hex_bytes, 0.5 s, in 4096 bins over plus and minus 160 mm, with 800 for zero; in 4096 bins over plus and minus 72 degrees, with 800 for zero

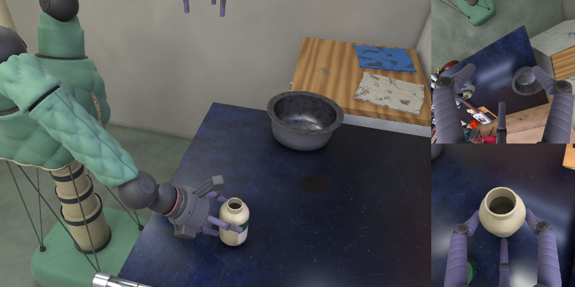R 30 656 502, 74 65 18, 52 -38 -77, 78. L -21 324 967, 0 100 0, 28 0 96, 102. Camera 1628, 0 64 77, 100 0 0

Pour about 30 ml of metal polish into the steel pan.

9038936F48008008004B38058017FE800800800000
